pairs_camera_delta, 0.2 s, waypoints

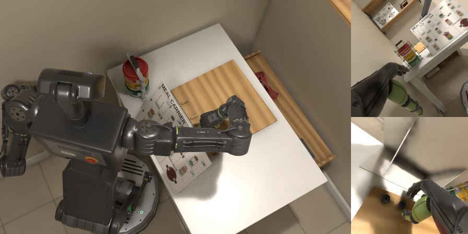R 149 65 1708, -4 39 92, -95 26 -15, 39, tips 15 20 124, 24 74 125, 7 74 125, -10 40 66, -21 39 59. L -517 -85 1651, 31 25 92, -87 45 18, 96, tips 15 12 123, 21 -106 124, 4 -106 125, -13 -107 122, -28 -104 102. Base. Camera 1650, 4 -39 -92

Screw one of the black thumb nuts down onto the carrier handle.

R: position x=+0 y=+4 z=+9 grip=-1 thumb thumb_x=+0 thumb_y=+0 thumb_z=+0 index index_x=+0 index_y=-1 index_z=+0 middle middle_x=+0 middle_y=+0 middle_z=+0 ring ring_x=+0 ring_y=+0 ring_z=+0 little little_x=+0 little_y=+0 little_z=+1 | L: position x=+0 y=+0 z=+0 | base forward=+0 left=+0 turn_left=+0.0
